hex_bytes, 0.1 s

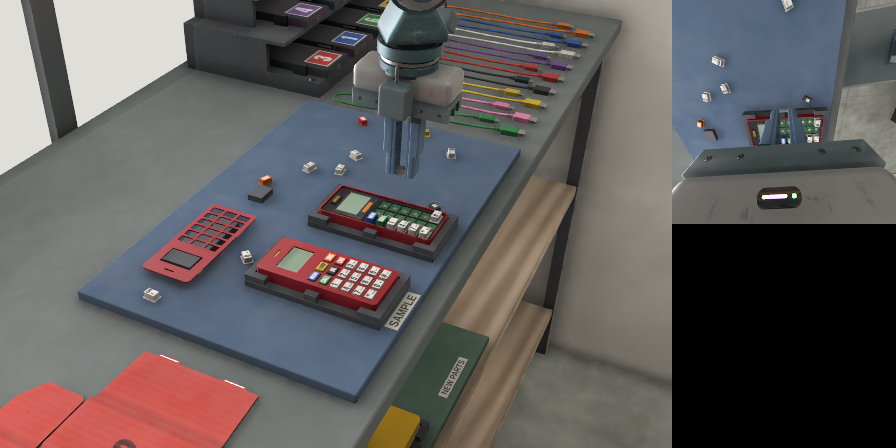R 78 487 829, -1 100 0, 90 1 -44, 12. Camera 556, 0 57 82, 100 0 0

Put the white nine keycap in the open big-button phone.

7DC85F80080A7F9AAAED2
